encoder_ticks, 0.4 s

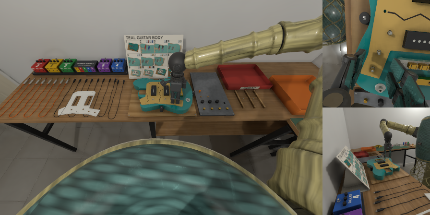R joints 113 30 64 122 -80 -71 0, 573 -25 106, 0 -6 -100, 100 -7 0, 52. Torso joints 648. Base. Head 7 55. Camera 121 8 636, 57 7 -82, 12 -99 0
3332,2391,2774,3441,1135,1236,2048,52,648,0,0,2048,2126,2674

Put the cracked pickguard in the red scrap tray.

3305,2383,2755,3437,1101,1256,2059,52,648,0,0,2048,2125,2673
